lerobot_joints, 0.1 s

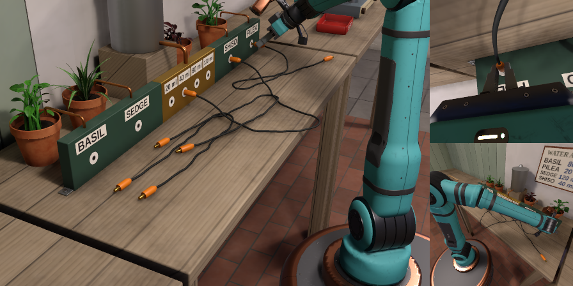R joints 51 2 111 50 46 -80, 597 -458 54, 71 0 -71, 0 100 0, 14. Camera -23 1138 627, 39 -78 -49, -89 -45 1
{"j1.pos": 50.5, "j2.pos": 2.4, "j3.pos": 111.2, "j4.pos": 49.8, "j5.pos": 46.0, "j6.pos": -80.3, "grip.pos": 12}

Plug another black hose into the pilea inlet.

{"j1.pos": 49.9, "j2.pos": 2.9, "j3.pos": 110.6, "j4.pos": 49.7, "j5.pos": 45.6, "j6.pos": -79.7, "grip.pos": 0}
